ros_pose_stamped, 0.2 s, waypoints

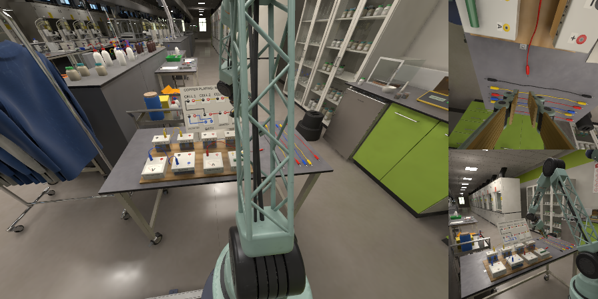R 320 -605 165, -42 -41 -81, 71 -71 -1, 26. Base. Camera 31 141 645, 46 -62 -63, -80 -60 0
pose: {position: {x: 0.3200, y: -0.6046, z: 0.1646}, orientation: {x: 0.879, y: 0.366, z: -0.284, w: 0.113}}
gripper: {position: 0.0257}
base: {forward: 0.0000, left: 0.0000, turn_left: 0.000}

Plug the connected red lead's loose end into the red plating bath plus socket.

pose: {position: {x: 0.3141, y: -0.6149, z: 0.1207}, orientation: {x: 0.842, y: 0.423, z: -0.297, w: 0.154}}
base: {forward: 0.0001, left: 0.0002, turn_left: 0.000}
